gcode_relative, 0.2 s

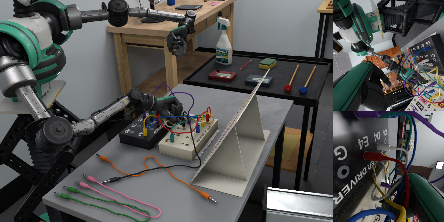R 557 -50 882, 74 -29 -61, 36 93 0, 0, tips 16 37 124, 16 58 126, 7 44 68, -10 40 61, -21 40 55. L 562 202 1074, 26 -86 -43, 95 30 -1, 8, tips 15 -30 124, 15 -63 125, 6 -43 74, -10 -40 66, -22 -39 59. Base. Camera 580 -1249 1550, -6 89 -46, 100 3 -7

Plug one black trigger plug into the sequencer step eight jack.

T1 M100 (thumb) 0.2 2.3 -0.9
T1 M100 (index) 0.6 -3.1 -1.1
T1 M100 (middle) 0.0 0.1 -1.9
T1 M100 (ring) 0.0 0.5 -1.5
T1 M100 (little) -0.3 0.2 -1.5
T2 G91 G1 X0.0 Y0.0 Z0.0 A0.0 B0.0 C0.0 S8.5
